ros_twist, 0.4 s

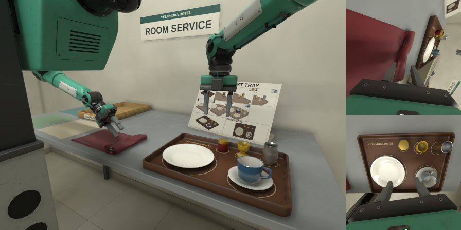R 329 -402 192, 0 0 -100, 16 -99 0, 60. L 282 27 59, -1 -77 -63, 1 -63 77, 41. Base. Camera -258 -571 335, 84 49 -25, 50 -86 0

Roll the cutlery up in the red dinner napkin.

right_twist: {linear: {x: 0.000, y: 0.000, z: 0.000}, angular: {x: 0.00, y: 0.00, z: 0.00}}
right_gripper: {position: 0.060}
left_twist: {linear: {x: 0.000, y: -0.023, z: 0.018}, angular: {x: 0.70, y: 0.00, z: 0.00}}
left_gripper: {position: 0.048}
cmd_vel: {linear: {x: 0.000, y: 0.000}, angular: {z: 0.000}}
